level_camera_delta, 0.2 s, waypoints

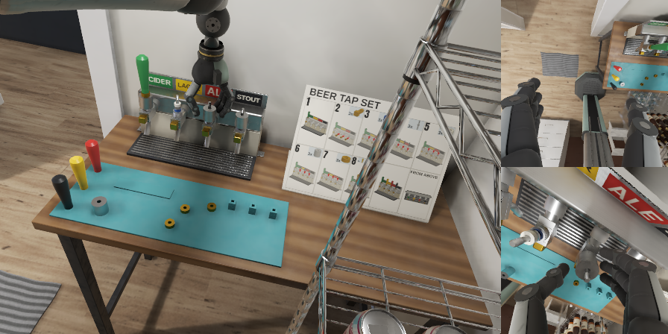R -55 491 779, -1 100 -2, 90 1 43, 47, tips 0 -33 145, 23 31 146, 0 32 147, -23 31 146. L -572 128 760, 0 100 0, 98 0 -17, 126, tips 0 76 145, 23 -74 147, 0 -74 147, -23 -74 147. Base. Camera 671, 8 66 75, 99 -12 0

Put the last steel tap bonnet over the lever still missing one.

R500470496500478500499t500500500i500500500m500500500r500500500 L500500500 B500500500
